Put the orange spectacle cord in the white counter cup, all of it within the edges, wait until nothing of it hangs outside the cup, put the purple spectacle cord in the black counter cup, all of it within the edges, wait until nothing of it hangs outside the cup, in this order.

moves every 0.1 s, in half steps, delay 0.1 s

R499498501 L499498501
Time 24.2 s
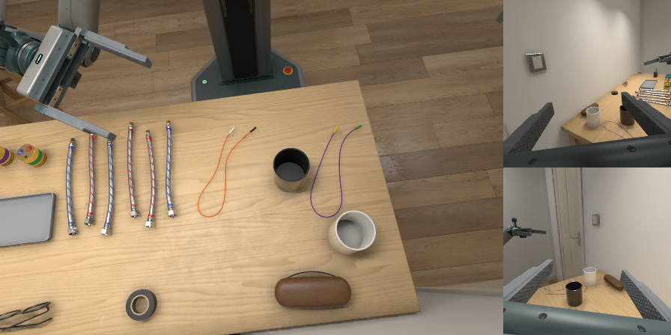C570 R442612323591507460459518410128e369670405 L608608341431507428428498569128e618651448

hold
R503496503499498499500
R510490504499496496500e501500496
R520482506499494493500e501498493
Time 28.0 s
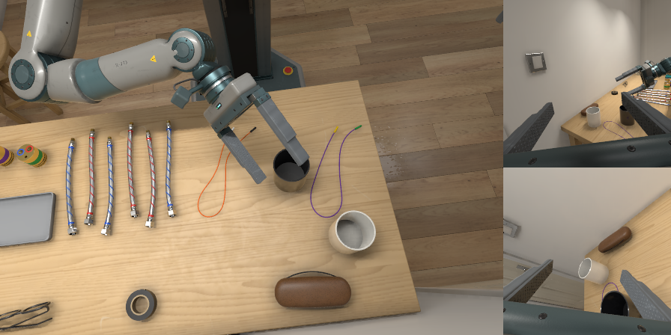C570 R503643300553547429439579507128e385629348 L608608341431507428428498569128e617651448

R433562540521500561500
R429550542518500558500
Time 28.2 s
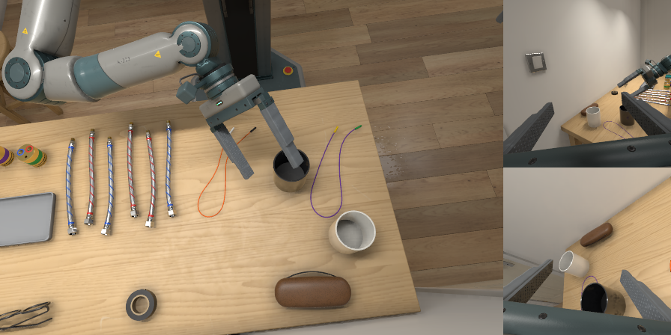C570 R498650303542560432426566511128e387624345 L608608341431507428428498569128e617651448

R426540539516498557500
R426532539515498552500
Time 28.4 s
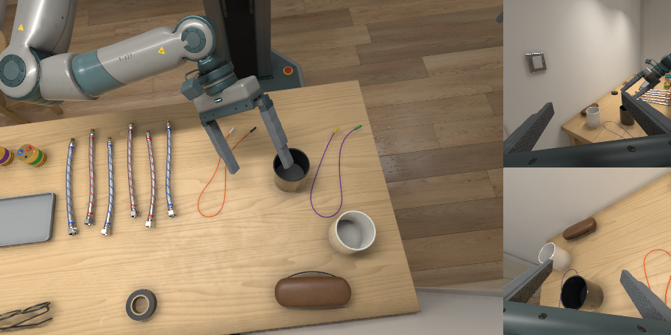C570 R493653306534568435417555514128e387622344 L608608341431507428428498569128e617651448

R428522535514498548500
R430514532512498544500
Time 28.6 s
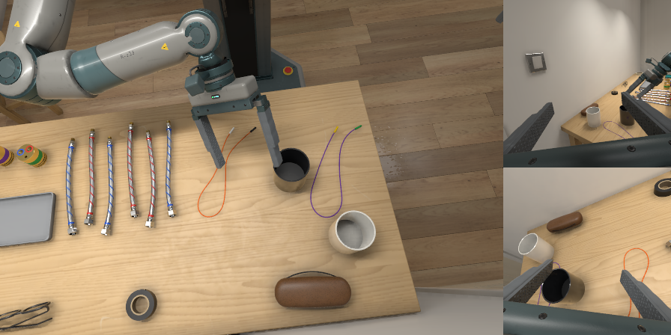C570 R487656309522575438409539515128e388618342 L608608341431507428428498569128e617651448

R436508526510498541500e513460482
R443504522510498535500
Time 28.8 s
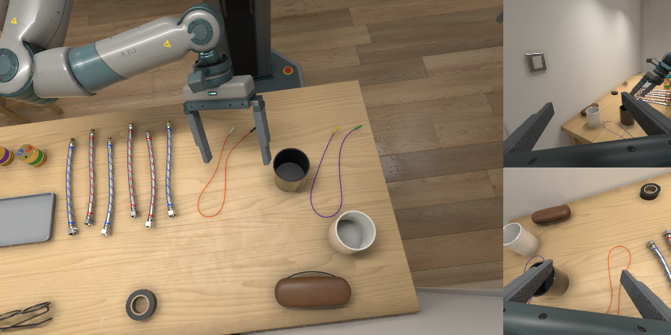C570 R481658312512580441405526516128e389615341 L608608341431507428428498569128e617651448

R452500519507498530500
R459498518507498524500
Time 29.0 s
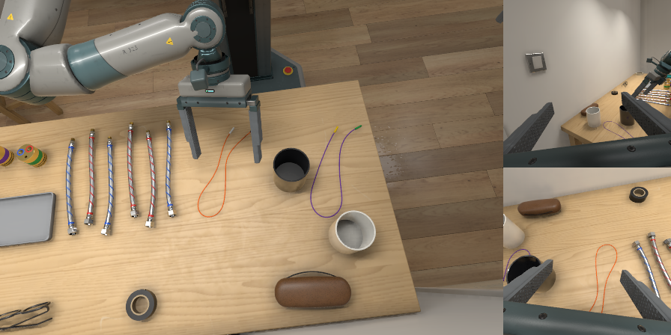C570 R476659314503582443402514515128e390611339 L608608341431507428428498569128e617651448

R467496512504498518500
R477496508504500513500
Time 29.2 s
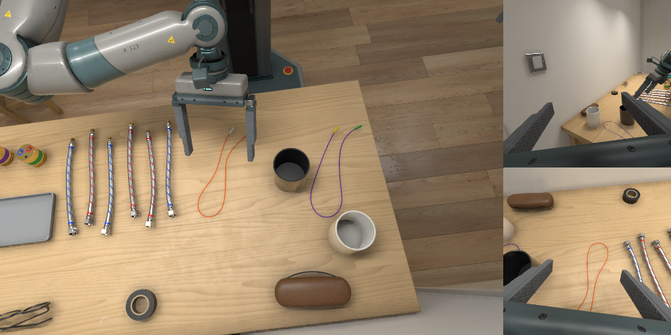C570 R472659316497583445401506515128e391610339 L609608341431507428428498569128e617651448

R489496506501500507500
R494498503
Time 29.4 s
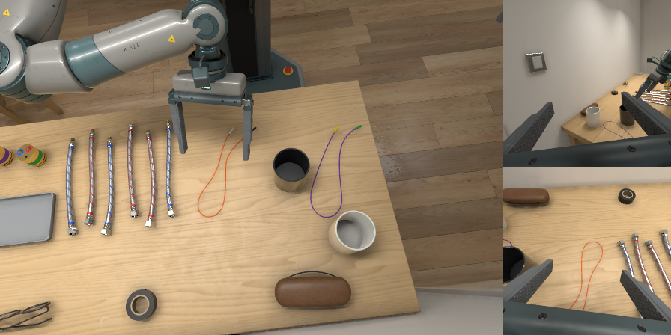C570 R470659316493584446401501514128e391609338 L608608341431507428428498569128e617651448

R497498503
hold
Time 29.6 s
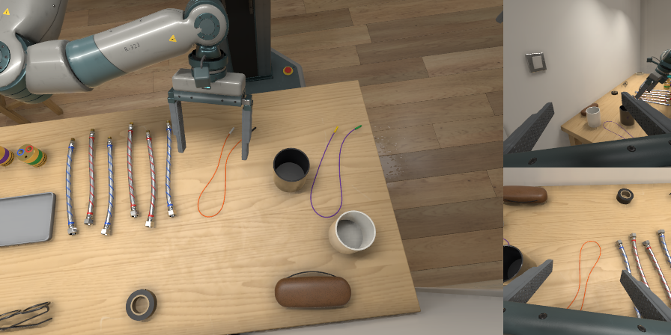C570 R469658316492584446401500514128e391608338 L608608341431507428428498569128e617651448

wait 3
R497498503
hold
hold
R498512510500500500460e499490496
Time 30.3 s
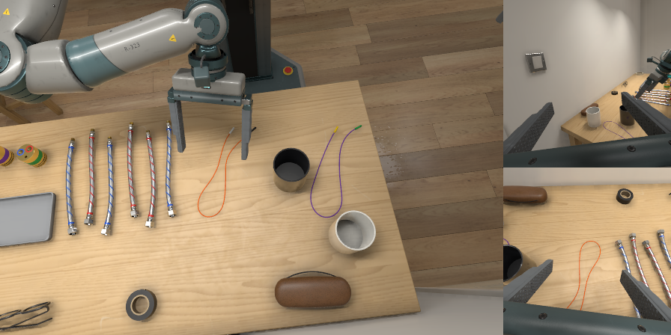C570 R469658317492584446401500514128e391608338 L608608341431507428428498569128e617651448

R500528517500500500460e503486494
R500548523500500500460e509476492
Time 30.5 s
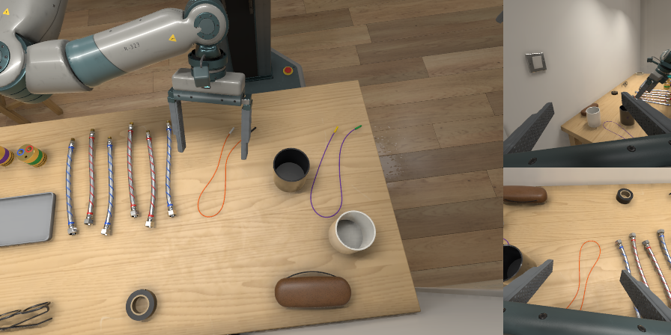C570 R469659317492584446401500514113e391608338 L608608341431507428428498569128e617651448

R500560525500500500460e510492496
R498566524501500499466
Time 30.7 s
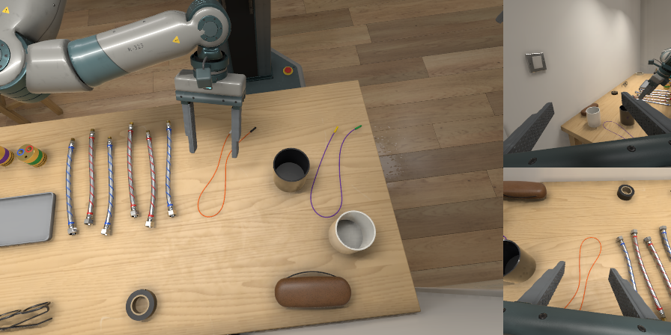C570 R469663319492584446401500514073e392606337 L608608341431507428428498569128e617651448

R500566523
R498558516
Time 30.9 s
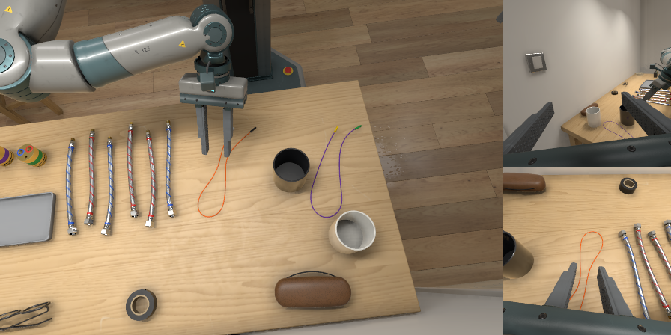C570 R469669321492584446401500514039e392606337 L609608341431507428428498569128e617651448

R500546511
R499528507
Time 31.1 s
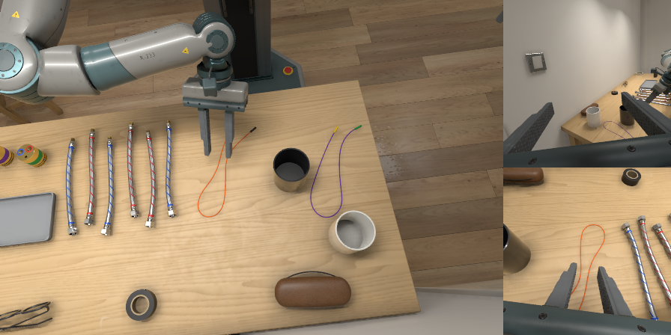C570 R470674322492584446401500514039e393610338 L608608341431507428428498569128e617651448

hold
hold
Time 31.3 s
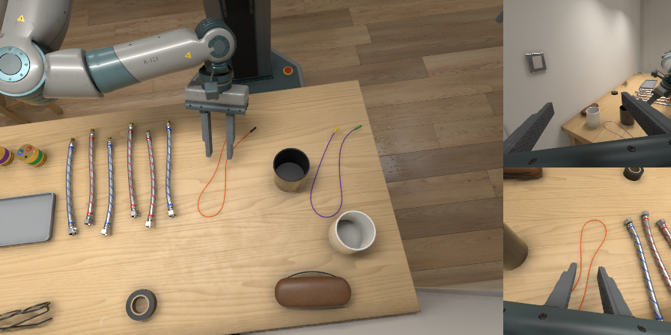C570 R470678323492584446401500514039e393612339 L608608341431507428428498569128e617651448

hold
R499500501
R499504501
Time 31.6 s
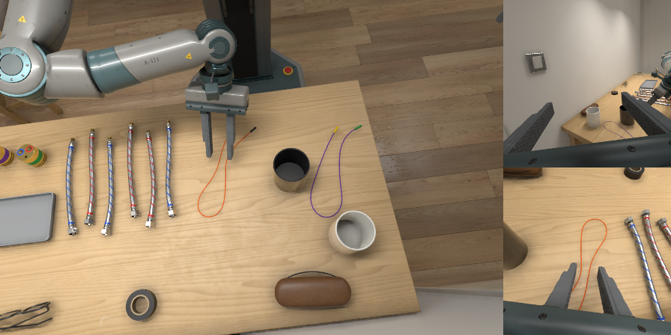C570 R470678323493584446401500514039e393612339 L608608341431507428428498569128e617651448

R499508501
R499510501
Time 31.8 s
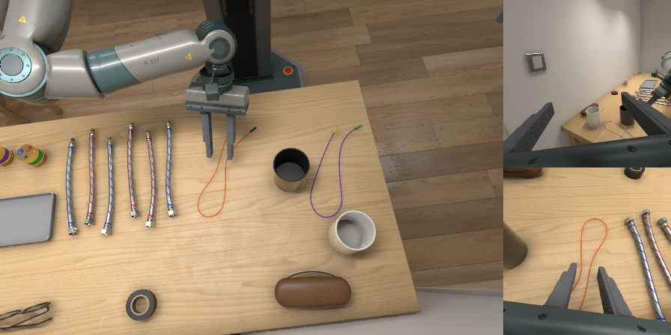C570 R470679323492584447401500514039e393612339 L608608341431507428428498569128e617651448

R501510501
R501508501
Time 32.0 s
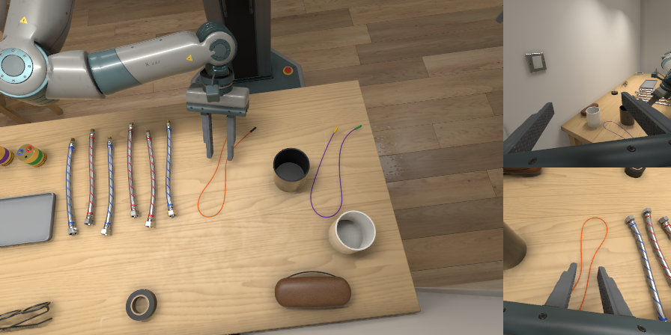C570 R470680323492584447401500514039e393613339 L608608341431507428428498569128e617651448

R501508501499498501500
R500510500
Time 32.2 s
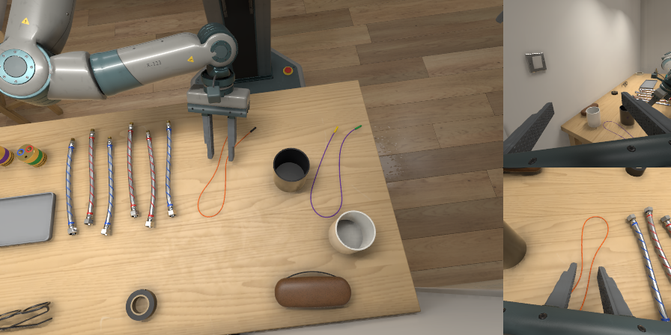C570 R470681323492584446401500514039e393614339 L608608341431507428428498569128e617651448

R500510500
R500510500
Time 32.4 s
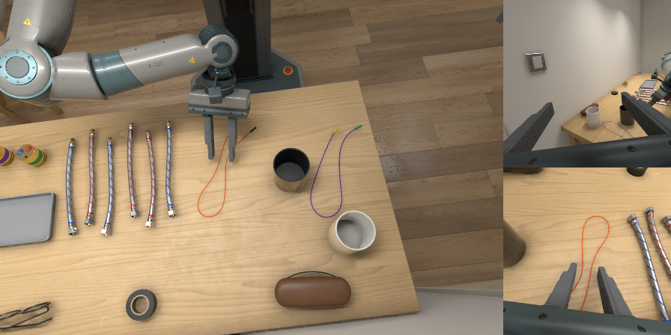C570 R470682323492584446401500514039e394614339 L608608341431507428428498569128e617651448

R501510501
R500510503
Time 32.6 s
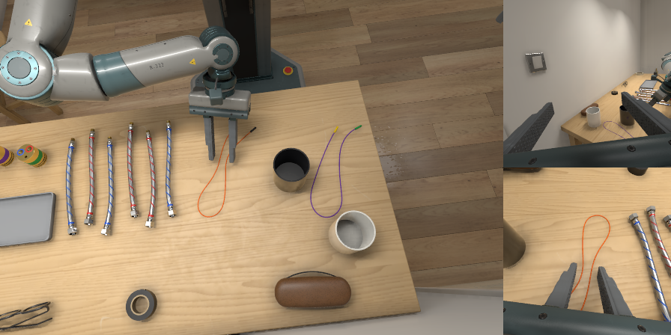C570 R470683323492584446401500514039e394615339 L608608341431507428428498569128e617651448

R500508503
R499508501
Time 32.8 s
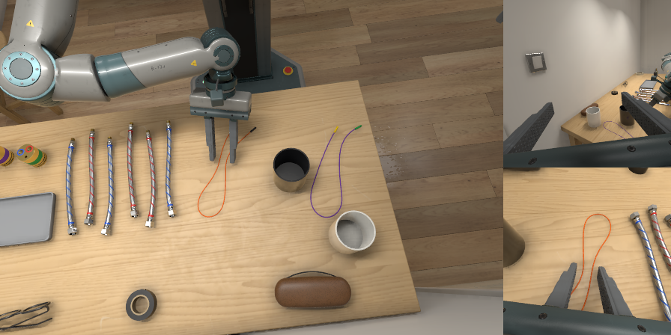C570 R471684323492584446401500514039e394615340 L608608341431507428428498569128e617651448

R499508501
R497508503
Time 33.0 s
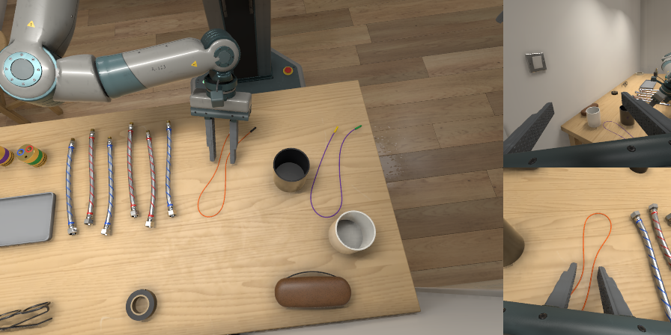C570 R471684323492584446401500514039e394616340 L608608341431507428428498569128e617651448

R497508503
R499498501
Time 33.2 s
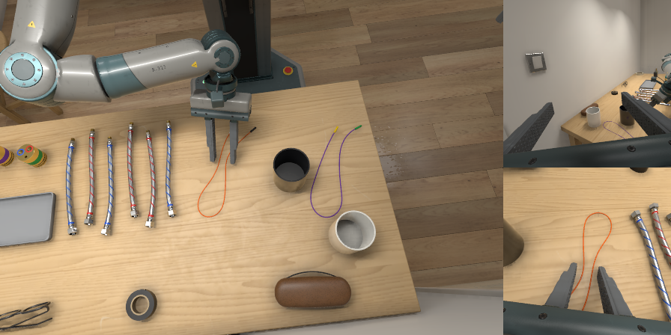C570 R471685323492584446401500514039e394616340 L608608341431507428428498569128e617651448

hold
hold
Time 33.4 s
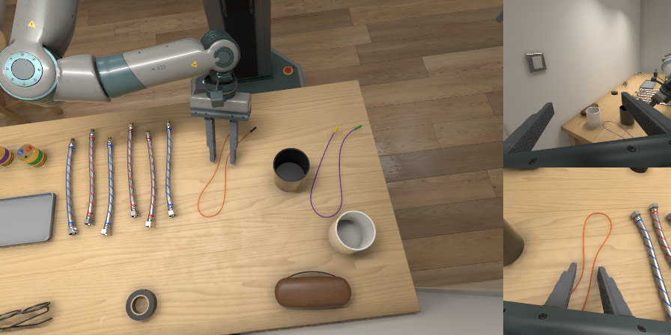C570 R471685323492584446401500514039e394616340 L608608341431507428428498569128e617651448

hold
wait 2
R497500503
